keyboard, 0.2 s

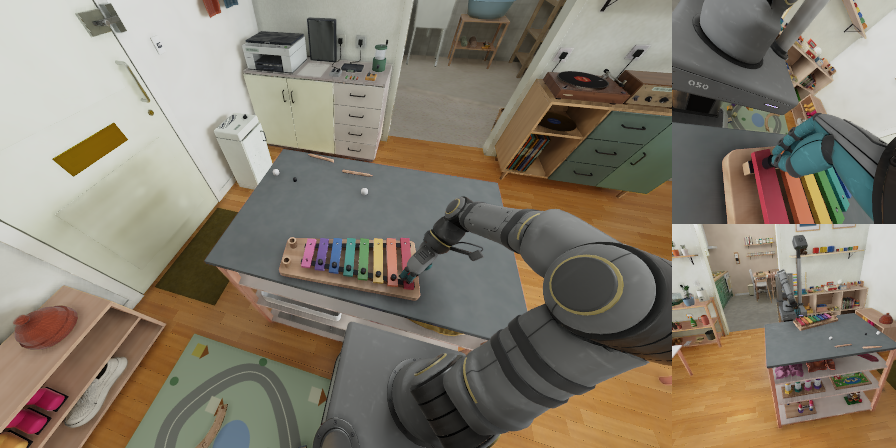R 198 577 257, 0 100 0, -85 0 -52, 0, tips 13 37 103, 18 46 105, 4 46 105. Base. Head 15 52. Camera 664, -1 79 61, 100 1 0

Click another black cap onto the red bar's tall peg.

> f8 z2 thumb -1 -2 1 index 0 1 0
